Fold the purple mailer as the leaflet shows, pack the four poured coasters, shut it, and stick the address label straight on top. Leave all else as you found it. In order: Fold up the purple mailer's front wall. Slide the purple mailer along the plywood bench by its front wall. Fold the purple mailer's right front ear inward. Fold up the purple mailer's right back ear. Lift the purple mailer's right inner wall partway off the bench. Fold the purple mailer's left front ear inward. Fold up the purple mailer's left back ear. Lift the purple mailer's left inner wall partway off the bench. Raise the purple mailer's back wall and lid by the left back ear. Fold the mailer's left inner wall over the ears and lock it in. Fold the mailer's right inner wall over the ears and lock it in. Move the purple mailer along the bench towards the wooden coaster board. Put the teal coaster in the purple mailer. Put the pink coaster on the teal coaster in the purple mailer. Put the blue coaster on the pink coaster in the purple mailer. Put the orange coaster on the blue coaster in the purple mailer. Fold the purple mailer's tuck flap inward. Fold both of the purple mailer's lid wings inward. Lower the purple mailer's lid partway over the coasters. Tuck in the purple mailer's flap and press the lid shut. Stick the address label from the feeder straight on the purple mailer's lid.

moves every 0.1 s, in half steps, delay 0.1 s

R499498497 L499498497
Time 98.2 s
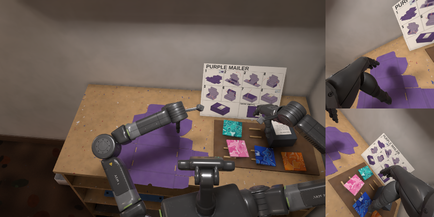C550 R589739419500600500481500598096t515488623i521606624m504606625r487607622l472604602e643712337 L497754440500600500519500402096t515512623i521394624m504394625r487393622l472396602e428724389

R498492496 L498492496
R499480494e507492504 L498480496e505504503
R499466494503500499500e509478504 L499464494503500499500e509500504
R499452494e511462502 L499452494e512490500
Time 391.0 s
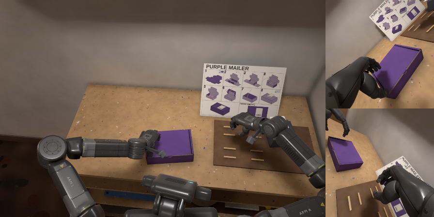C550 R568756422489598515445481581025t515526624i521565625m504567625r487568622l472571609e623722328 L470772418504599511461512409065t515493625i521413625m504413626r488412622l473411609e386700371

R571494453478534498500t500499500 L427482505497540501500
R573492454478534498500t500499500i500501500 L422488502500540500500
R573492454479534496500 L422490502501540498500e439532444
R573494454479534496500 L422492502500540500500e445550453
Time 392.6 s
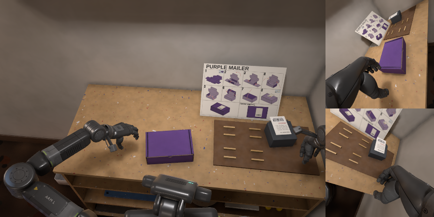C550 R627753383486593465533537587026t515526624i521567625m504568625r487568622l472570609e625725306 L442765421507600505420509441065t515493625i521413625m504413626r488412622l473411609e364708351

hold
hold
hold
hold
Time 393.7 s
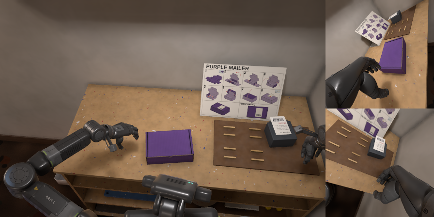C550 R627753384486593465534537586026t515526624i521567625m504568625r487568622l472570609e625725306 L442765421507600505420509441065t515493625i521413625m504413626r488412622l473411609e364708351

B506483528
B509473544
B512465557
B514460566
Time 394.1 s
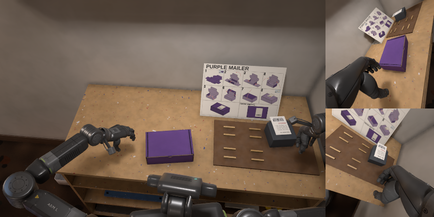C550 R626753399490593464525537589026t515526624i521567625m504568625r487568622l472570609e631725318 L438766418507600506426509433065t515493625i521413625m504413626r488412622l473411609e367708343

B515458569
B514459566
B512463560
B510470550
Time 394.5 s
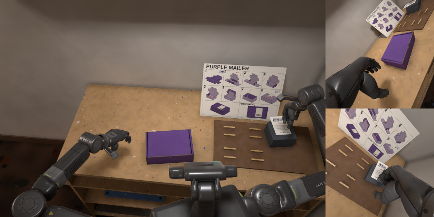C550 R622754432497593463507538592026t515526624i521567625m504568625r487568622l472570609e642725353 L435765413505600507441509420065t515493625i521413625m504413626r488412622l473411609e378708325

B507479536
B504489519
hold
hold
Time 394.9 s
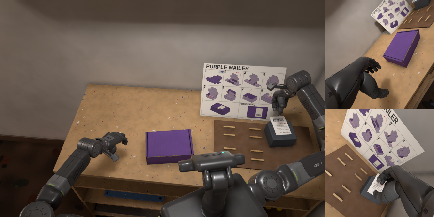C550 R617754447500593462499538593026t515526624i521567625m504568625r487568622l472570609e645725374 L432766411505600507448509415065t515493625i521413625m504413626r488412622l473411609e386709316

hold
hold
hold
hold
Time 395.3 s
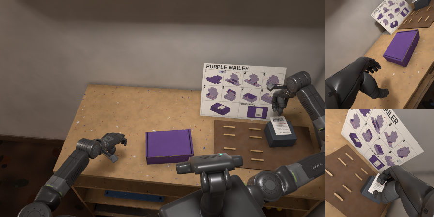C550 R617753446500593463499537593026t515526624i521567625m504568625r487568622l472570609e645725373 L432765410505600508448509415065t515493625i521413625m504413626r488412622l473411609e386708316

hold
hold
R517520521496500500500
R540546545491500499500
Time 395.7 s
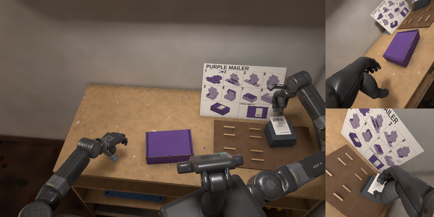C550 R618754447500592462499538592026t515526624i521567625m504568625r487568622l472570609e645725374 L432765410505600508448509415065t515493625i521413625m504413626r488412622l473411609e386708316

R553562558487500499500
R551562557488500500500
R541562550489500498500
R526564541491500499500
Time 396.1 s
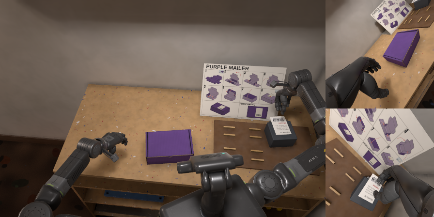C550 R628766457500589454499546589026t515526624i521567625m504568625r487568622l472570609e642724381 L432766411505600507448509415065t515493625i521413625m504413626r488412622l473411609e386708316

R510564533491500499500
R503562525491500499500
R500540514
R500516504
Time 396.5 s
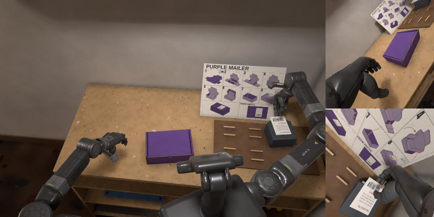C550 R630778463501585448499552585026t515526624i521567625m504568625r487568622l472570609e636725390 L432766411505600507448509415065t515493625i521413625m504413626r488412622l473411609e386708316

hold
hold
hold
hold
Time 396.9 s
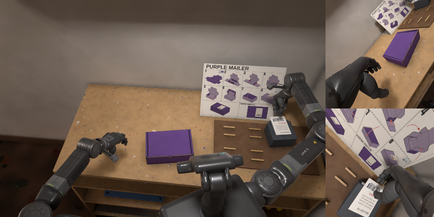C550 R630779463501586448499552586026t515526624i521567625m504568625r487568622l472570609e636725390 L432766410505600507448509415065t515493625i521413625m504413626r488412622l473411609e386708316

R500514500
R501530503
R502536501497500501500
R500532500493500500500
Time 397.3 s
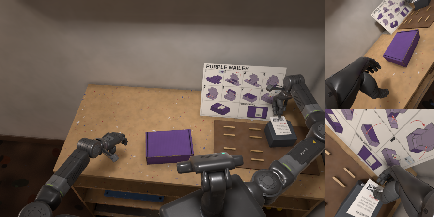C550 R631784464501585448499552585026t515526624i521567625m504568625r487568622l472570609e636726391 L432766411505600507448509415065t515493625i521413625m504413626r488412622l473411609e386708316

R498520496487500499500
R497508493479500499500
R497502493475500498500
R498502492477500499500
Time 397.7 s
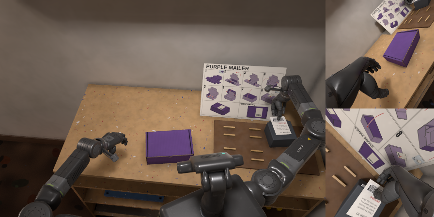C550 R631787463501579439499561579026t515526624i521567625m504568625r487568622l472570609e632727395 L432766411505600507448509415065t515493625i521413625m504413626r488412622l473411609e386708316

R499500494486500500500
hold
hold
hold
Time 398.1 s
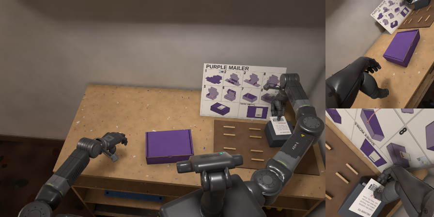C550 R631788462500573432499568573026t515526624i521567625m504568625r487568622l472570609e627728401 L432766411505600507448509415065t515493625i521413625m504413626r488412622l473411609e386708316

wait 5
Rt500504500i500496500m500496500r500495500l500495500
hold
Rt500504500i500496500m500496500r500495500l500495500
Rt500504500i500496500m500496500r500495500l500494500
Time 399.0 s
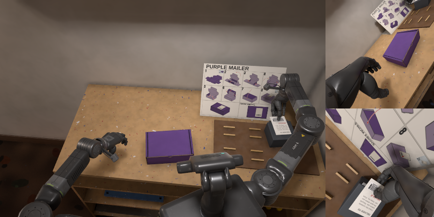C550 R631788462501574432499568574021t515529624i521564625m504565625r487564622l472566609e627727401 L432766411505600507448509415065t515493625i521413625m504413626r488412622l473411609e386708316

Ri500496500m500496500r500495500l500494500
Rt500504500i500495500m500496500r500494500l500494500
Rt500504500i500495500m500496500r500494500l500494500
Rt500504500i500495500m500496500r500494500l501494500
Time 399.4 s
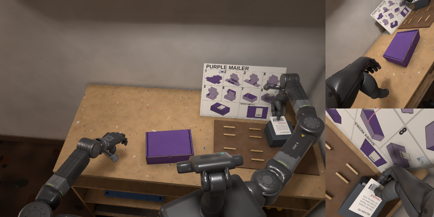C550 R631788462501574432499568574012t515533624i521559625m504560625r487558622l472559609e627727401 L432766411505600507448509415065t515493625i521413625m504413626r488412622l473411609e386708316

Rt500499500i500495500m500496500r500495500
R499498497i500494500m500496500
Ri500496499m500495500
Ri500498499m500495500
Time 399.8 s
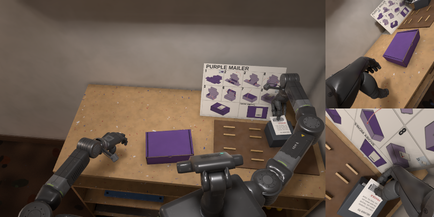C550 R631788463500574432499568574007t515533624i521556627m504555625r487551622l473553609e627727401 L432766411505600507448509415065t515493625i521413625m504413626r488412622l473411609e386708316

Rt500507498i500495498m500500499r500497500l500497500
Rt501512497i500493498m500501499
Rt501515495i499491497m500499498
Ri499490497
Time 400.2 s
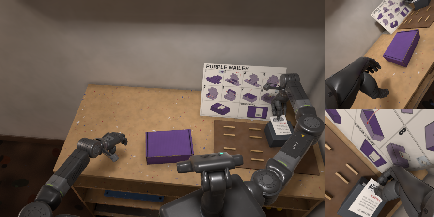C550 R631788462500574432499568574003t515535624i521554626m504553625r487549622l473551610e627727401 L432766411505600507448509415065t515493625i521413625m504413626r488412622l473411609e386708316

R499498497t501513496
R501496498
R500494500
R500494500
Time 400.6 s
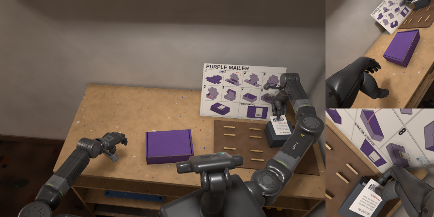C550 R631787462500573432499568573001t515536624i521552626m504552624r487548622l473550609e627727401 L432766411505600507448509415065t515493625i521413625m504413626r488412622l473411609e386708316

Ri499494497
R500498500
hold
hold
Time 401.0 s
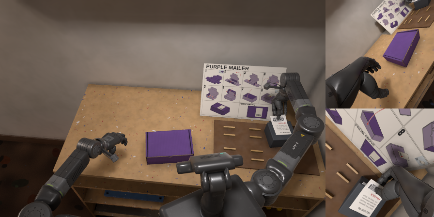C550 R631786462500573432499568573000t515537624i521550625m504552624r487548622l473550609e627727401 L432766410505600507448509415065t515493625i521413625m504413626r488412622l473411609e386708316

R500494500
R499486497e504490498
R498482492e509486494
R499480490t501511496m500498499l500499500
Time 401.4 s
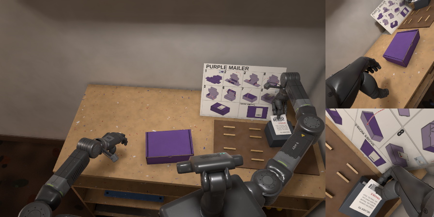C550 R631786462501573432499568573000t515538623i521551625m504552624r487548622l473550609e627727401 L432766411505600507448509415065t515493625i521413625m504413626r488412622l473411609e386708316

R499478487500500500500m500497499
R499476487i500494498
R499466483
R500458478r500499500
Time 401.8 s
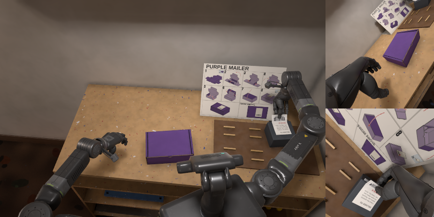C550 R631781460501574432499568574000t515539623i521551625m504551624r487548622l473549609e630724398 L432766411505600507448509415065t515493625i521413625m504413626r488412622l473411609e386708316

R499452476
R499452476
R498446477
R500442478
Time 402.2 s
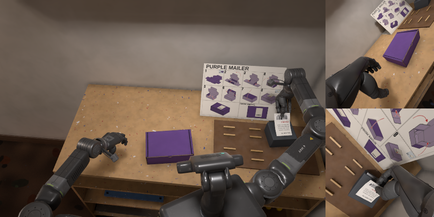C550 R631774456501574432499568574000t515540623i521550625m504551624r487547622l473549609e633723394 L432766411505600507448509415065t515493625i521413625m504413626r488412622l473411609e386708316

R499440480
R498436484
R498418499
R497404512
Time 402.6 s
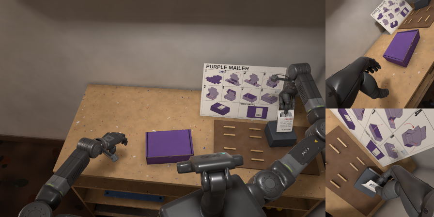C550 R631762453501574432499568574000t515540623i521550625m504551624r487547622l473549609e635721392 L432766411505600507448509415065t515493625i521413625m504413626r488412622l473411609e386708316

R495430511
hold
R501496498m500496498
hold
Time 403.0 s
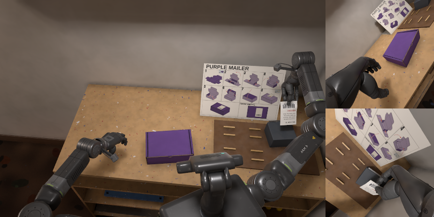C550 R631749455501574432499568574000t515540623i521550625m504551624r487547622l473549609e631718396 L432766411505600507448509415065t515493625i521413625m504413626r488412622l473411609e386708316

R499498497
B499502496
B497510484
B495520468
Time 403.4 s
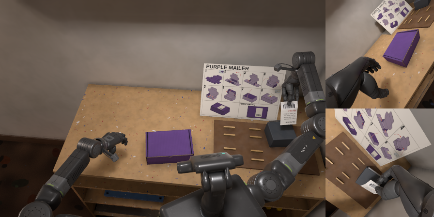C550 R631750454500573432499568573000t515540623i521550625m504551624r487547622l473549609e631718395 L432766411505600507448509415065t515493625i521413625m504413626r488412622l473411609e386708316

B492530452
B490538441
B489543433
B490543432
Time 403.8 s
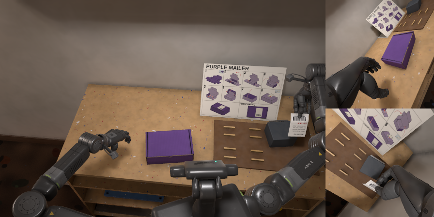C550 R638749432492573432509568573000t515540623i521550625m504551624r487547622l473549609e631718373 L435766414506600507437509423065t515493625i521413625m504413626r488412622l473411609e377709326

B490540435
B491536442
B493529454
B495520469
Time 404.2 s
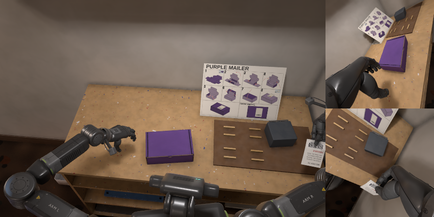C550 R643749396479574436523568570000t515539623i521550625m504551624r487547622l473549609e624718341 L440766418507600506424509436065t515493625i521413625m504413626r488412622l473411609e367708344

B498509485
hold
hold
hold
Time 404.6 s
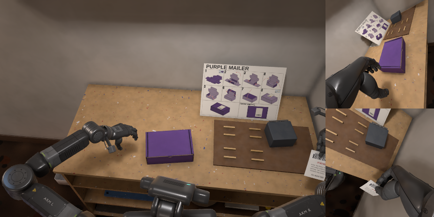C550 R643749386475574437527568569000t515540623i521550625m504551624r487547622l473549609e621718332 L442766420507600505420509441065t515493625i521413625m504413626r488412622l473411609e364708350

hold
hold
hold
hold
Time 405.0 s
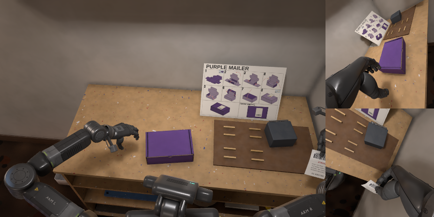C550 R643749386475573437527568568000t515540623i521550625m504551624r487547622l473549609e621718332 L442766420507600505420509441065t515493625i521413625m504413626r488412622l473411609e364708350

hold
Rt500509497i499495498m501496497
hold
R494496498500498500500 L500500500500502500500
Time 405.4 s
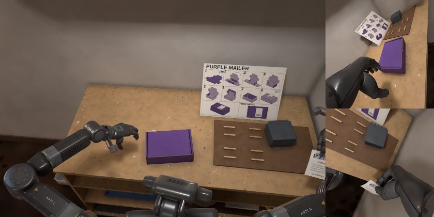C550 R643749386475573437527568568000t515539623i521550625m504551623r487547622l473549609e621718332 L442766420507600505420509441065t515493625i521413625m504413626r488412622l473411609e364708350

R473498504500486500500 L512502515495512504500
R452498512500470500500 L527506532488524507500
R439500518498462499500 L538510544487532509500
R433500519498460499500 L542512546487534509500
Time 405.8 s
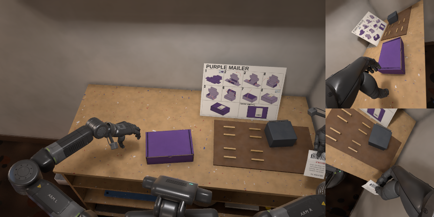C550 R639749387482573435520568571000t515539623i521550625m505551623r487547622l473549609e621718332 L445766423505600501415505447065t515493625i521413625m504413626r488412622l473411609e368708356

R431500518500460500500 L542512546487534509500
R431498515499458502500 L543510544486534507500
R434496514499458502500 L544510545486534507500
R435498513500460500500 L544510545487534509500e605514570
